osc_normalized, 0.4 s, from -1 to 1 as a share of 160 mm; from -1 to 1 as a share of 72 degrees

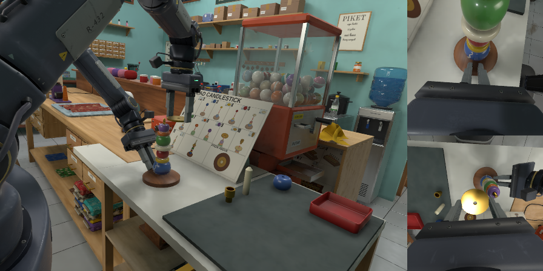R 530 34 218, 0 0 -100, -15 99 0, 63. L 506 130 34, 14 -64 -76, -98 -21 0, 13. Base. Camera 103 -543 355, 66 71 -26, 75 -66 9

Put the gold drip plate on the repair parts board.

[0.115, -0.373, -0.206, 0.001, 0.003, -0.227, -0.12, 0.000, 0.000, 0.000, 0.000, 0.000, 0.000, 0.77, 0.000, 0.000, 0.000]
